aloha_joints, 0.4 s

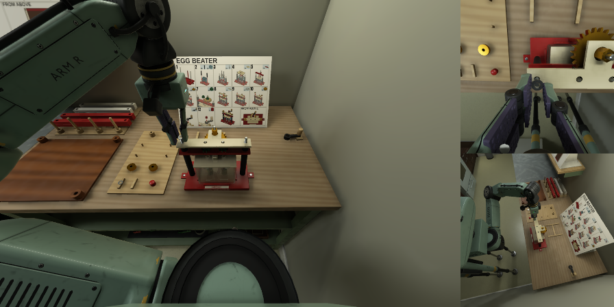R joints -87 111 55 115 -125 -109 -40, 543 135 205, 0 0 -100, 1 -100 0, 15. Torso joints 597. Base. Head 0 48. Camera 235 0 475, 67 0 -74, 0 -100 0
[-1.526, 1.936, 0.968, 2.005, -2.186, -1.908, -0.706, 0.12, 0.597, 0.000, 0.000, 0.000, -0.001, 0.839]

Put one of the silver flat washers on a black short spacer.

[-1.530, 1.911, 0.989, 2.040, -2.162, -1.888, -0.715, 0.05, 0.597, 0.000, 0.000, 0.000, 0.000, 0.839]
